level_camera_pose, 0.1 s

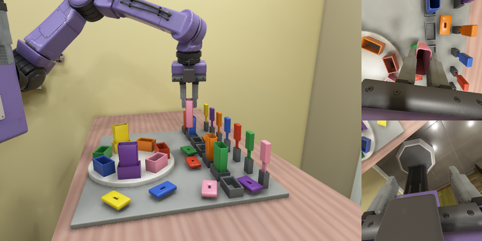R -272 -3 297, 0 100 0, -14 0 -99, 94. L 25 135 680, 2 98 21, 100 -1 -3, 22. Base. Camera 1174, 0 27 96, 100 1 0
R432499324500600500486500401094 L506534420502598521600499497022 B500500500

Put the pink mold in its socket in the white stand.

L498534407505598520597500478017
